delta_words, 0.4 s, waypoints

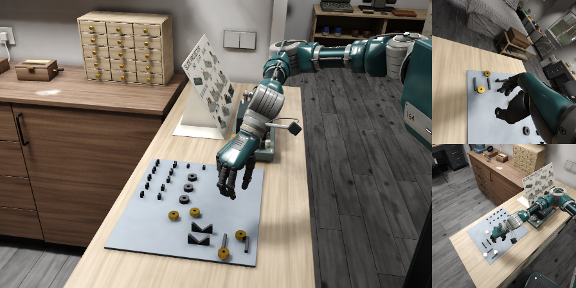R 65 582 815, 0 100 -1, -71 -1 -71, 36, tips 15 21 124, 24 72 125, 6 72 125, -10 40 66, -22 39 59. Base. Camera 695, 1 49 87, 100 -2 0

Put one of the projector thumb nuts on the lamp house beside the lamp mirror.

R left 20 down 44 near 114 cw 7 open 1t500500500i500500500m500500500r500500500l500500499 B500500500
